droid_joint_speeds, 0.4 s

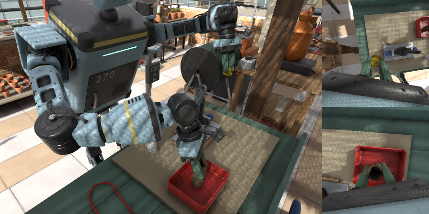R joints 98 25 -71 84 -119 83 36, 633 -112 81, 35 11 -93, 32 -95 1, 35. L joints 129 62 -84 113 -86 89 32, 496 287 246, 31 -11 -95, -34 -94 0, 23. Torso joints 430. Base. Camera 806 -527 566, -53 65 -53, 76 65 4

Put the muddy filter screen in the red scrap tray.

[-0.02, 0.00, -0.01, -0.01, -0.01, -0.02, 0.00, 0.49, 0.00, 0.00, 0.00, 0.00, 0.00, 0.00, 0.00, 0.99, 0.000, 0.000, 0.000, 0.000]
